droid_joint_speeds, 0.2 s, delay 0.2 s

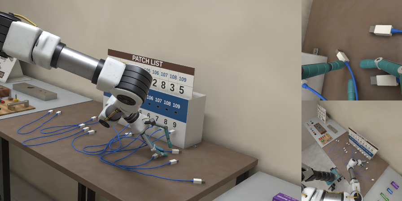R joints 67 52 -111 106 13 -71 -65, 642 -327 19, 62 -33 -71, -63 33 -71, 33, tips 0 -22 199, 20 12 199, -20 11 199. Torso joints 453. Base. Camera -512 -1253 646, 72 64 -28, 68 -73 7

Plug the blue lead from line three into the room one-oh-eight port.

[0.08, -0.08, 0.09, 0.08, 0.21, -0.35, 0.09, 0.82, 0.000, 0.000, 0.000, -0.005, -0.001, -0.003, 0.005, 0.000, -0.004, 0.000, 0.000, 0.000, 0.00]
